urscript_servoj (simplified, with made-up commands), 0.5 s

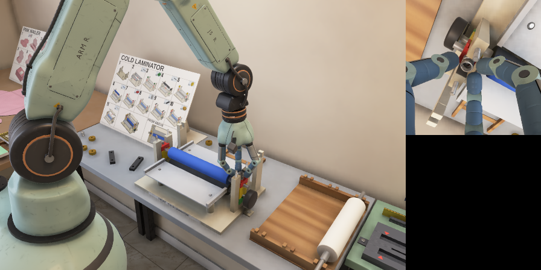R joints 22 18 122 -6 30 -107, 363 -184 128, 2 -12 -99, 0 99 -12, 17, tips 0 -26 146, 10 7 146, -9 7 146. Torso joints 279. Base. Camera -254 -571 644, 67 55 -49, 63 -77 0
servoj([0.3910, 0.3149, 2.1277, -0.1107, 0.5153, -1.8613])
rq_move(224)
set_thumb([0.000, -0.026, 0.146])
set_index([0.010, 0.007, 0.146])
set_middle([-0.009, 0.007, 0.146])
set_torso([0.279])
set_base([0.000, 0.000, 0.0000])

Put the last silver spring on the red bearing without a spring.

servoj([0.3914, 0.3079, 2.1268, -0.1092, 0.5229, -1.8633])
rq_move(209)
set_thumb([0.000, -0.033, 0.147])
set_index([0.013, 0.008, 0.147])
set_middle([-0.013, 0.008, 0.147])
